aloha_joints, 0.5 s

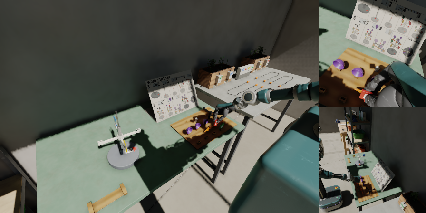R joints 40 91 -72 96 116 -21 -9, 455 -422 118, 0 33 -94, 100 -3 0, 0, tips 15 37 124, 25 50 126, 7 52 126, -10 41 57, -22 41 52. Torso joints 731. Base. Camera 88 270 683, 67 -49 -56, -58 -81 2
[0.707, 1.582, -1.253, 1.680, 2.016, -0.375, -0.151, 0.00, 0.015, 0.037, 0.124, 0.025, 0.050, 0.126, 0.007, 0.052, 0.126, -0.010, 0.041, 0.057, -0.022, 0.041, 0.052, 0.731, 0.000, 0.000, 0.000]

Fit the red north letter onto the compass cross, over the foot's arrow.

[0.785, 1.539, -1.124, 1.910, 1.373, -0.543, 0.616, 0.00, 0.017, 0.052, 0.119, 0.022, 0.042, 0.123, 0.005, 0.045, 0.122, -0.010, 0.042, 0.056, -0.022, 0.041, 0.051, 0.731, 0.000, 0.000, 0.000]
